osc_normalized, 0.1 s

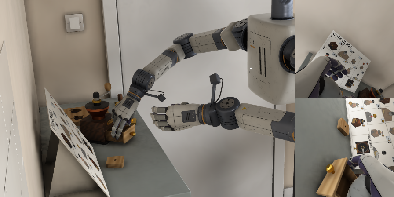R 582 -277 38, 29 -25 -92, 62 78 -1, 73, tips 14 5 124, 24 92 125, 6 92 125, -10 43 56, -22 42 51. L 501 115 251, 24 -96 -18, -97 -24 0, 50, tips 15 -14 125, 21 -79 126, 4 -79 125, -13 -80 122, -28 -81 109. Camera 842 1465 747, -20 -93 -31, -97 23 -6

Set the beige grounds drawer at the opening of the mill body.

[0.031, -0.024, 0.001, -0.003, -0.007, 0.001, -0.21, 0.000, 0.000, 0.000, 0.000, 0.000, 0.000, 0.000, 0.000, 0.000, 0.000, 0.000, 0.000, 0.000, 0.000, 0.000, 0.000, 0.001, 0.000, 0.000, 0.000, 0.000, -0.05, 0.000, 0.000, 0.000, 0.000, 0.000, 0.000, 0.000, 0.000, 0.000, 0.000, 0.000, 0.000, 0.000, 0.000, 0.000]
